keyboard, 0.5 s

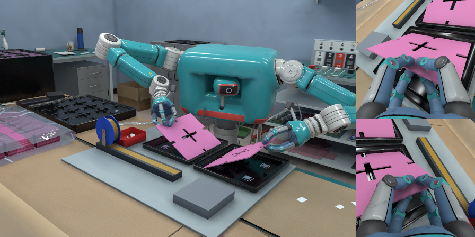R -34 378 1075, 17 46 -87, -95 32 -1, 8, tips 0 -12 122, 9 0 123, 0 10 122, -7 0 123. L 280 376 916, -91 41 0, -18 -40 90, 6, tips 0 11 122, 11 0 123, 0 -9 122, -8 0 122. Base. Camera 1219, 1 31 95, 100 -2 0

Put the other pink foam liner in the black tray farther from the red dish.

R> a11 f36 w9 i8 e6 l9 x8 L> d12 f36 s10 i7 q4 l8 x3
